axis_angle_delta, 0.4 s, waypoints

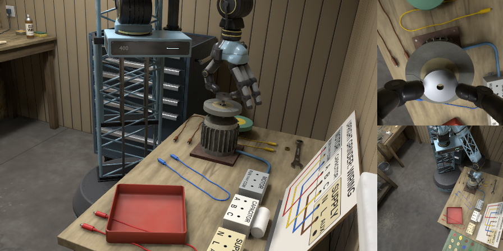R 634 206 211, 0 -1 -100, 82 57 0, 43, tips 0 -34 159, 30 106 171, 0 32 161, -30 108 170. Base. Camera 1642 -234 575, -87 28 -40, 28 96 7

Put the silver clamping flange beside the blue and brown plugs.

position: -0.1 0.0 1.1; rotation: -0.43 0.89 0.13 0.1; gripper: 2.8; thumb: 0.0 1.0 -0.4; index: 0.0 -0.5 0.2; middle: 0.0 -1.7 -0.7; ring: 0.0 -0.8 0.4
base: 0.0 0.0 0.0
